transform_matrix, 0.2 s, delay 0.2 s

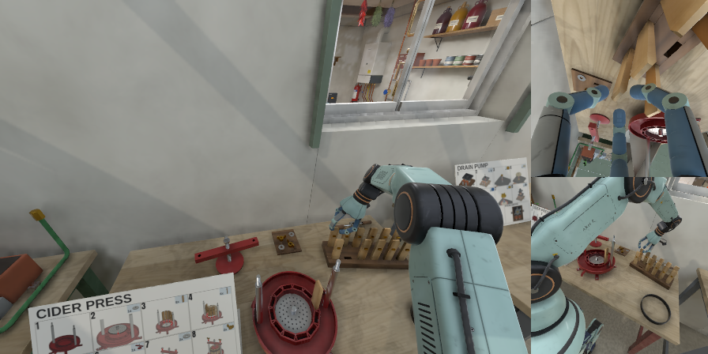R 547 -187 146, 9 38 -92, -98 21 -1, 32, tips 0 -24 146, 21 12 147, -21 12 146. Base. Camera 65 194 693, 85 -16 -50, -18 -98 0
matrix: -0.195 -0.977 0.088 0.547 -0.901 0.214 0.376 -0.187 -0.386 -0.006 -0.922 0.146; gripper: 0.032; thumb: 0.000 -0.024 0.146; index: 0.021 0.012 0.147; middle: -0.021 0.012 0.146
base: 0.000 0.000 0.000

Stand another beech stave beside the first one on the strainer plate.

matrix: -0.193 -0.978 0.080 0.547 -0.904 0.208 0.374 -0.187 -0.382 0.000 -0.924 0.129; gripper: 0.022; thumb: 0.000 -0.019 0.146; index: 0.017 0.010 0.147; middle: -0.017 0.010 0.146
